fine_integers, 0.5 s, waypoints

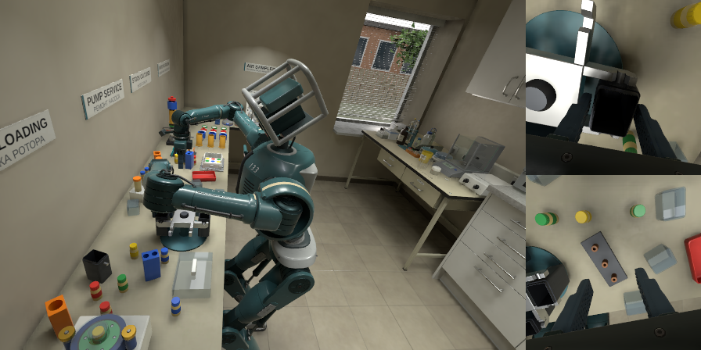R 406 -295 210, 0 0 -100, 2 -100 0, 53. L 437 -51 104, 0 0 -100, 100 2 0, 53. Base. Camera 218 766 762, -16 -87 -48, -98 10 14
40648,-29531,20969,-31374,-254,3,5267,43745,-5120,10370,21961,22424,-63,5267,0,0,0

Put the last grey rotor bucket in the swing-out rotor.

40653,-29530,20982,-31374,-254,-1,5267,44614,-4025,14004,23578,20693,-74,6067,-28,-13,0
